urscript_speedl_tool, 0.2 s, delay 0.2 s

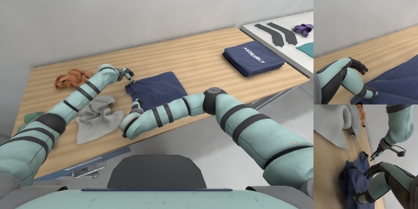R -71 518 286, 36 86 36, -44 -18 88, 51, tips 13 7 104, 18 71 105, 3 71 105. L -144 518 504, 54 83 12, 28 -4 -96, 51, tips 13 -7 104, 18 -71 106, 3 -71 105. Base. Head 0 53. Camera 1376, 0 85 52, 100 0 0

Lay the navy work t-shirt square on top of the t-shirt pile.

speedl(in_tool([0.000, 0.001, 0.004, -0.02, -0.04, 0.00]), a=5) # right
rq_move(91) # right
set_thumb([0.000, 0.000, 0.000]) # right
set_index([0.000, 0.000, 0.000]) # right
set_middle([0.000, 0.000, 0.000]) # right
speedl(in_tool([0.004, 0.000, 0.002, 0.01, 0.03, 0.02]), a=5) # left
rq_move(92) # left
set_thumb([0.000, 0.000, 0.000]) # left
set_index([0.000, 0.000, 0.000]) # left
set_middle([0.000, 0.000, 0.000]) # left
set_base([0.000, 0.000, 0.00])
set_head([0.00, 0.00])
